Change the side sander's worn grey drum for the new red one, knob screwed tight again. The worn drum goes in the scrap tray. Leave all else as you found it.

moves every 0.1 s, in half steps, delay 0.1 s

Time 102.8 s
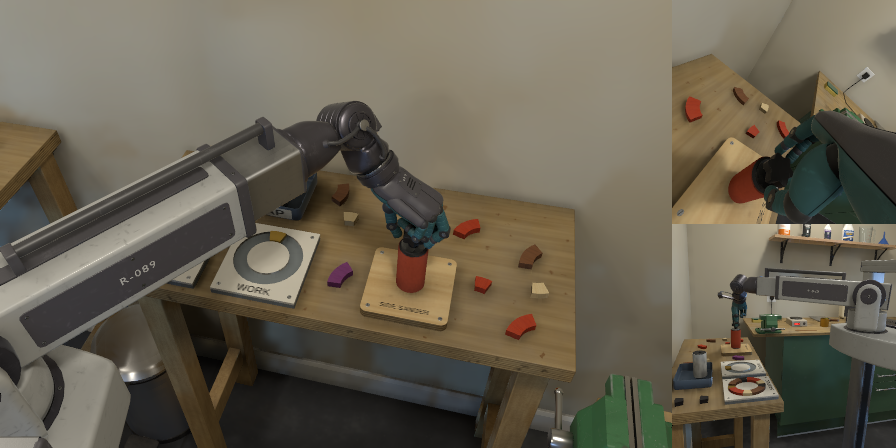C545 R527680428499600499598501479040t514519622i525574623m506573622r492530573l483531563e480630419

R502498502502380498500t500500501m500502501r500501503
R502498502502382498500r500501502l499502506
R502498502502384500500r500500502
R502498504504382500500t501504500i500493500m501497500
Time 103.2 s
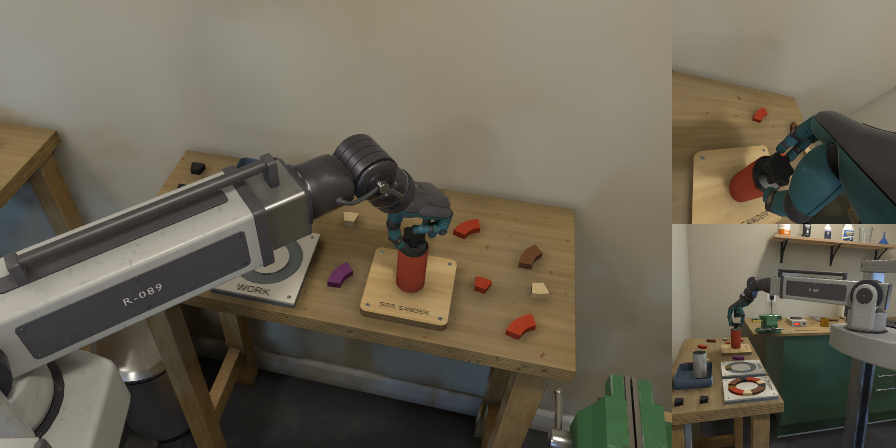C545 R527680428500600498579501561043t514518622i524577623m506576623r492531577l482532568e484630400

R502498504504380500500t501506500m501495500
R500498504504396500500t500506500m500495500
R500498504504432500500t500505498i499494499m500498499
R500498502502488502500t500518495i499489498m499494498r500499497l501499498
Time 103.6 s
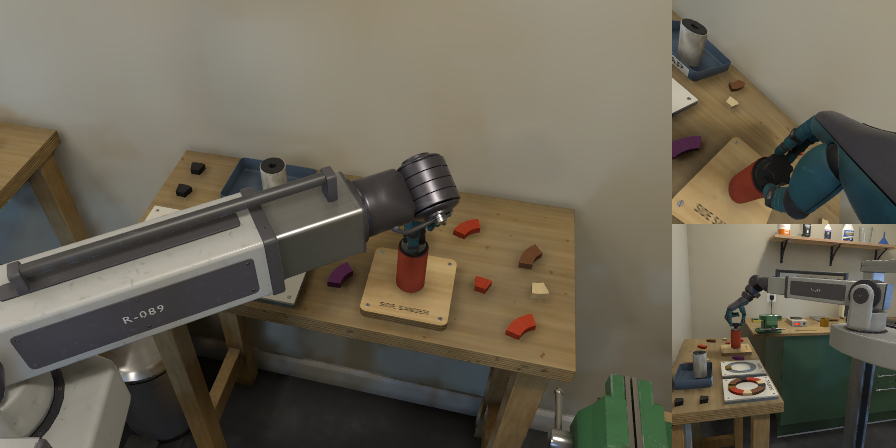C545 R527680428501600500511500599034t516521623i524570623m506571623r492531578l482532570e504630392

R500500502500556502500t502528490i498485497m499489496r500499496l501499496
R500500502500604502500t502519494i498489498m500494498r500499496l502499496
R498500502500620500500t502517495i498490498m500497499r500499496l502499496
R498500502500622500500t502516495r500499496l501500496
